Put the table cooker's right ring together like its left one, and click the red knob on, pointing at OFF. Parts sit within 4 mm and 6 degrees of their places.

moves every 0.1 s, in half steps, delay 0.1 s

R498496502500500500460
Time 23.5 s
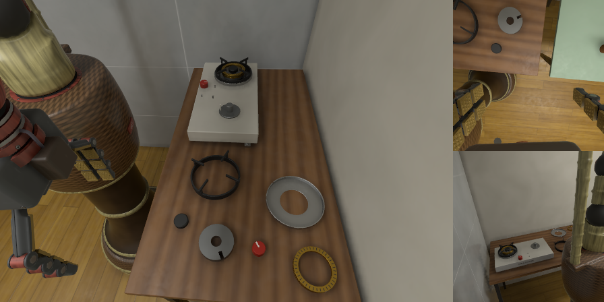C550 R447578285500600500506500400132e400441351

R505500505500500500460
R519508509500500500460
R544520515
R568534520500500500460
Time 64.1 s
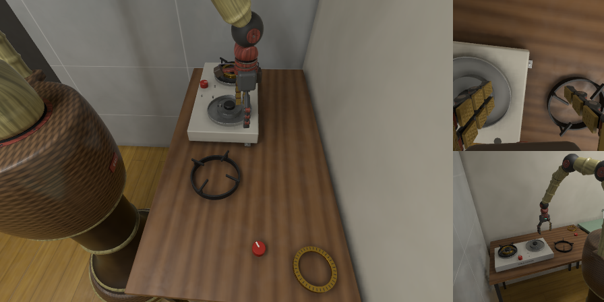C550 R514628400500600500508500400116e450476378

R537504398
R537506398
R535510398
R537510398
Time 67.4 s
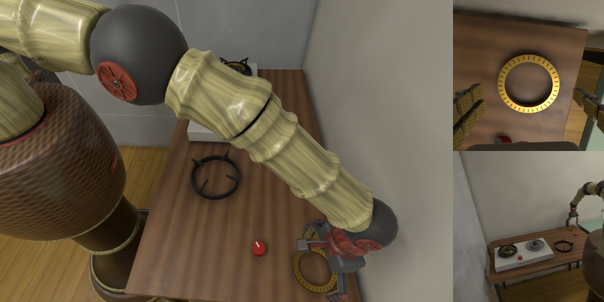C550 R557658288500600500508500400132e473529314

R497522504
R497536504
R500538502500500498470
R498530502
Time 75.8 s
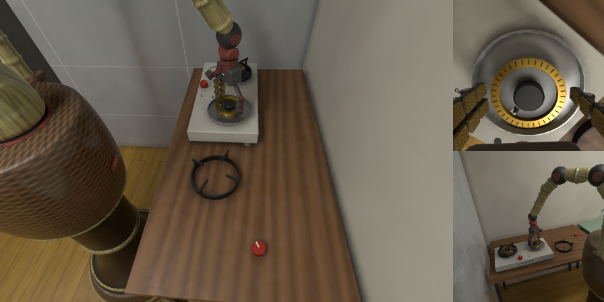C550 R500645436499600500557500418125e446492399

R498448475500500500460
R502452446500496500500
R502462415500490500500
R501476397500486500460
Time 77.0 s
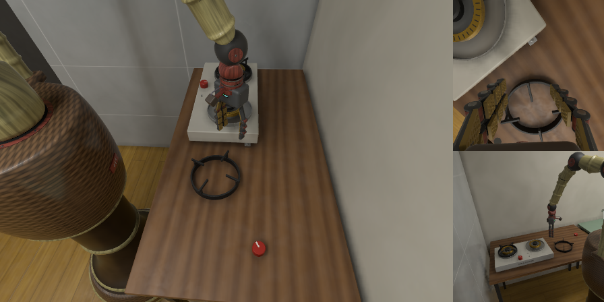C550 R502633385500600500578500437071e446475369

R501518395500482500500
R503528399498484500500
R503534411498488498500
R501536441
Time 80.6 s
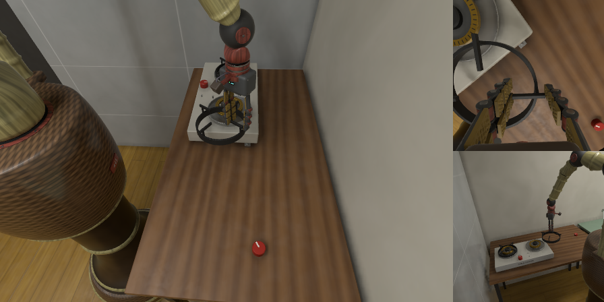C550 R508621389502600497576497435052e442469370

R512482595502512500500
R514492597502512500500
R511508591502512502500
R510522580502510500500
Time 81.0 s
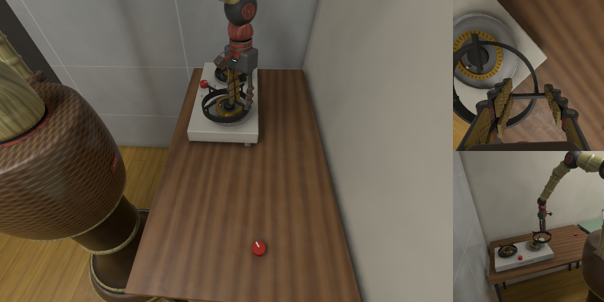C550 R511618409503600497570496428052e442472381

R504538555502506500500
R502544531
R501536510
R500522500
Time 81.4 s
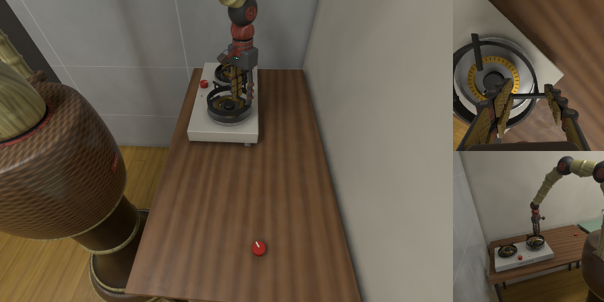C550 R513626423503600496565495425052e446480390

hold
R496498497
hold
hold
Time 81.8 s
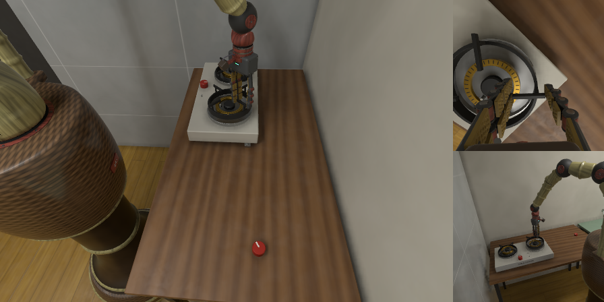C550 R513630423503600497566495425052e447483390

R498502498504502503500
R498510498503502505500
R499514496
R500508498
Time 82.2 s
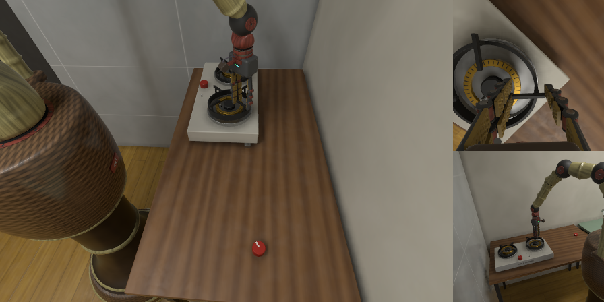C550 R513632423502600497565497424052e448484390

R496502501
R492500503
R492502501
R496506497504500503500
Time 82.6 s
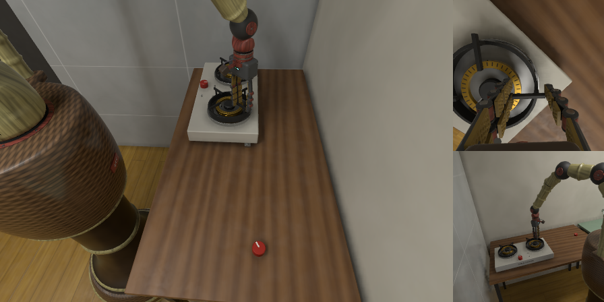C550 R513634424502600497565497424052e449486391

R501508496505500505500
R501508494505500505500
R501506494505500505500
R501504496505500505500
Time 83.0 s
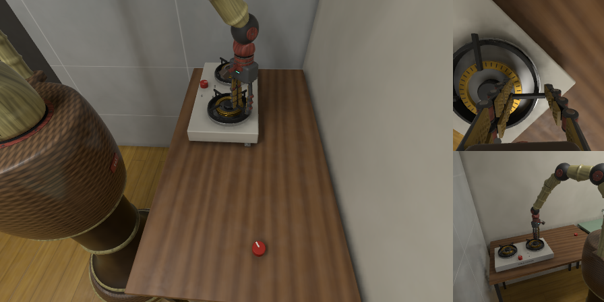C550 R513637424500600499565499424052e450488391

hold
R498498498
hold
hold
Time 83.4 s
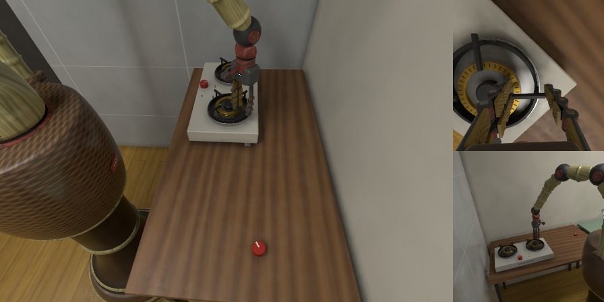C550 R513638423498600500565501424052e451489390

R498494498
hold
hold
hold
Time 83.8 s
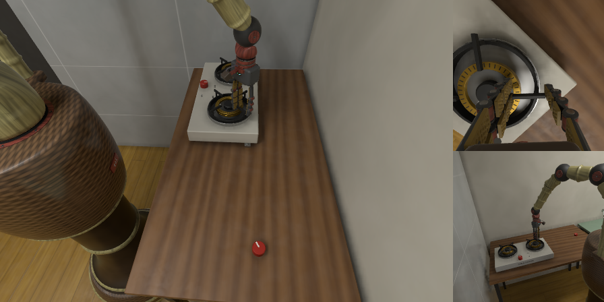C550 R513638423498600500565501424052e452489390

R496492497
hold
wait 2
R498496498500500500511
hold
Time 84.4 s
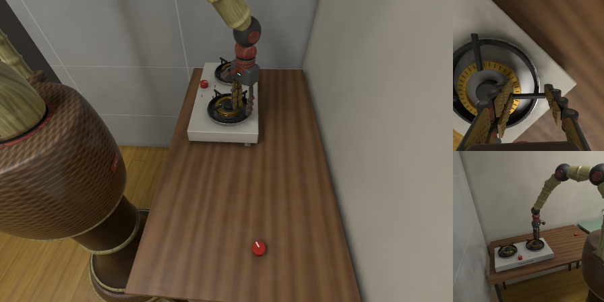C550 R513638423498600500565501424052e451489390

hold
hold
hold
hold
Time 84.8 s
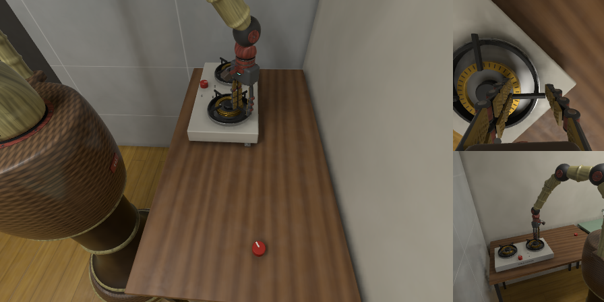C550 R513638423499600500565501424058e451489390

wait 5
R496496497
hold
hold
R498494498
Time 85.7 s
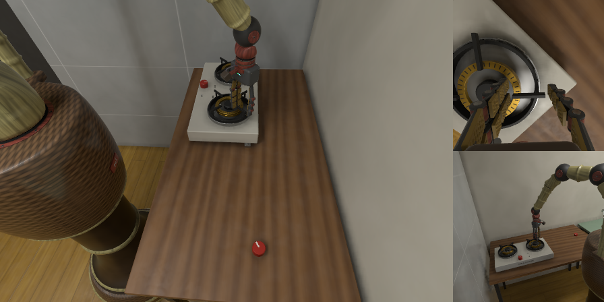C550 R513638423498600500565501424063e451489390

R498482498
R499468496500500498495
R498458484
R497458465
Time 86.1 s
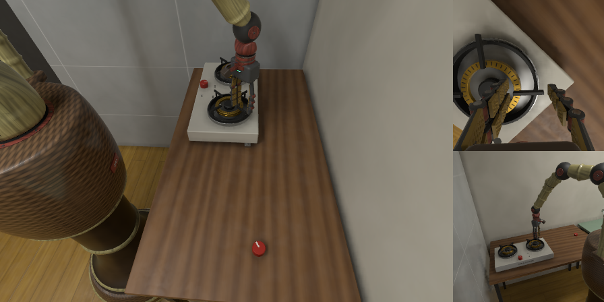C550 R513634423499600500565501424063e450487389

R502470432
R504484402
R504496387
R505500385
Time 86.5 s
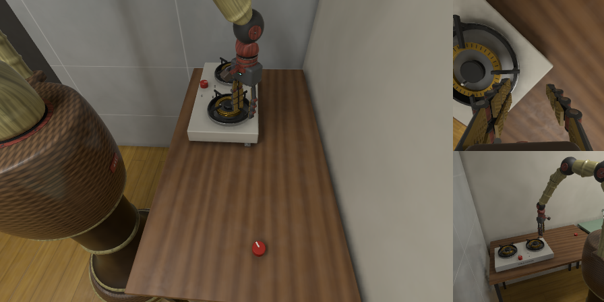C550 R514629410499600501565501424058e449481381

R506502388
R504508387
R504510387
R504510387
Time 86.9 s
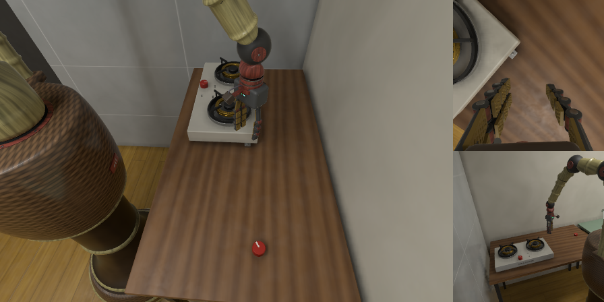C550 R515631383499600501565501424058e451479368

R504512387
R504514387
R504516387
R506516388
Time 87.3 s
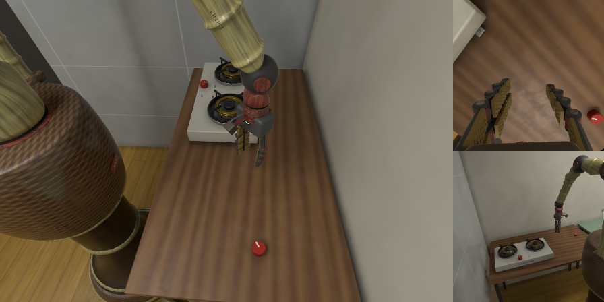C550 R517635358499600501565502424058e454480355

R506520388
R504522389498500498500
R504522389
R504524389
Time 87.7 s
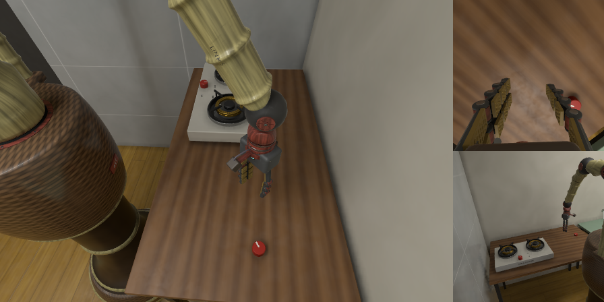C550 R518639337499600501565501424058e456484341

R504528391
R506532394
R507536398
R505540408
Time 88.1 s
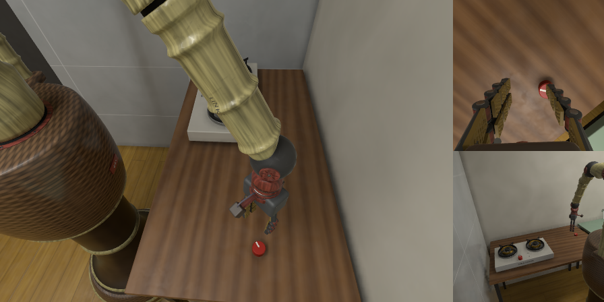C550 R520647311499600501565501424058e458491327

R501538439
R500532472
R501516494
hold
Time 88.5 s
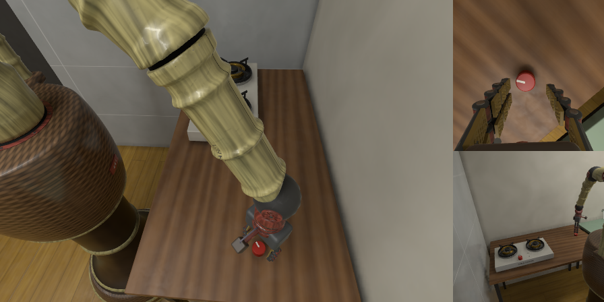C550 R521654299499600501565501424058e460500318

hold
hold
hold
hold
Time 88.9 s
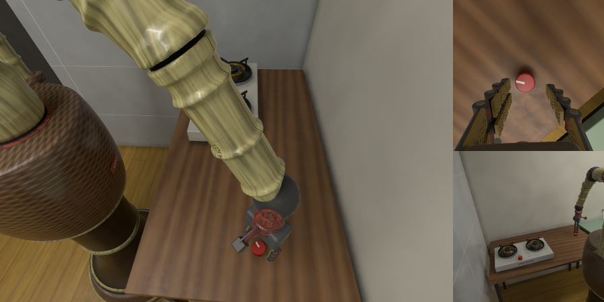C550 R521655299500600500565500424058e461500318

R497496504
R499496506
hold
hold
